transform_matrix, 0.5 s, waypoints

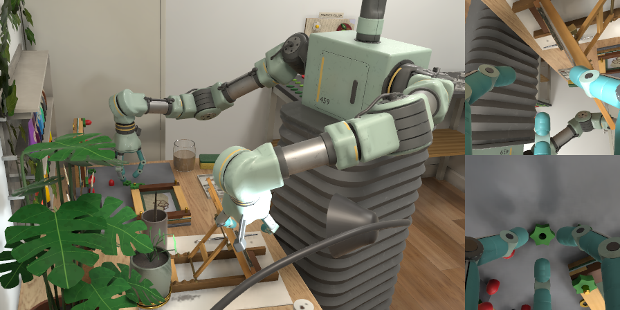R 500 -483 45, 0 1 -100, -19 98 1, 34, tips 0 -25 146, 22 12 147, -22 12 147. L 506 156 235, -49 -45 -75, 87 -35 -36, 61, tips 0 39 147, 33 -19 146, -33 -19 146. Base. Camera 1058 807 763, -55 -72 -42, -81 58 6
right matrix: -0.982 -0.188 0.000 0.500 -0.188 0.982 0.005 -0.483 -0.001 0.005 -1.000 0.045; gripper: 0.034; thumb: 0.000 -0.025 0.146; index: 0.022 0.012 0.147; middle: -0.022 0.012 0.147
left matrix: 0.095 0.867 -0.489 0.506 0.822 -0.345 -0.453 0.156 -0.561 -0.359 -0.746 0.235; gripper: 0.061; thumb: 0.000 0.039 0.147; index: 0.033 -0.019 0.146; middle: -0.033 -0.019 0.146
base: 0.000 0.000 0.000

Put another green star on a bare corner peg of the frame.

right matrix: -0.984 -0.179 -0.001 0.500 -0.179 0.984 0.006 -0.483 0.000 0.006 -1.000 0.022; gripper: 0.035; thumb: 0.000 -0.026 0.147; index: 0.022 0.013 0.146; middle: -0.023 0.013 0.147
left matrix: 0.095 0.867 -0.489 0.506 0.821 -0.346 -0.454 0.156 -0.562 -0.359 -0.745 0.235; middle: -0.034 -0.020 0.146
